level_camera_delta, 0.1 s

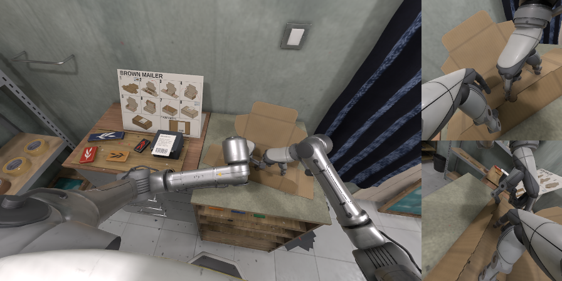R 251 658 379, 0 100 1, -94 0 33, 75, tips 9 -11 132, 18 112 134, 7 47 80, -11 43 72. L 155 616 396, 10 99 -3, -42 2 -91, 25, tips 15 -24 122, 17 -83 124, 6 -47 80, -10 -43 71. Base. Head 15 50. Camera 1540, 0 77 64, 100 0 0

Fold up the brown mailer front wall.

R500514495498497499485t501506501i508486504m500500500r500500500 L500509517504496500499t500499500m500500500r500500500 B500500500
